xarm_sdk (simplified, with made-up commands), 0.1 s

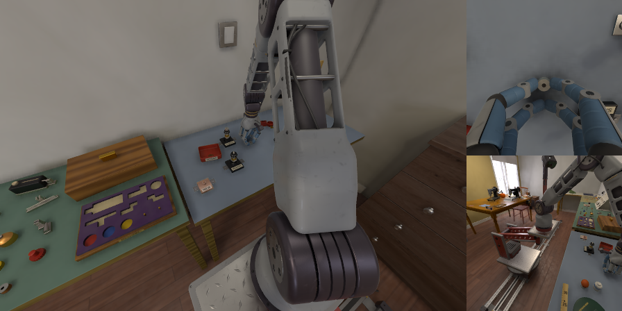R 820 -250 18, 1 0 -100, 0 100 0, 14, tips 18 -15 146, 18 15 146, -18 6 143, -18 -6 143. Base. Head -31 45. Camera 306 149 549, 61 -36 -71, -51 -86 0
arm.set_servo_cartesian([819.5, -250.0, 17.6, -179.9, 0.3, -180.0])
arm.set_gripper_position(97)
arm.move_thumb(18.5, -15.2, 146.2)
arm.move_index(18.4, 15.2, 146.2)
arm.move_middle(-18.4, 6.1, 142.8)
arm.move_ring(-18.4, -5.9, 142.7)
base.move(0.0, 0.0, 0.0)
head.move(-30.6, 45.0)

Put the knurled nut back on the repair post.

arm.set_servo_cartesian([819.5, -250.0, 26.2, -179.9, 0.3, -175.7])
arm.set_gripper_position(0)
arm.move_thumb(18.5, -10.2, 144.1)
arm.move_index(18.4, 7.3, 143.2)
arm.move_middle(-18.4, 7.1, 143.8)
arm.move_ring(-18.4, -7.9, 143.6)
base.move(0.1, 0.1, 0.0)
head.move(-30.7, 44.9)
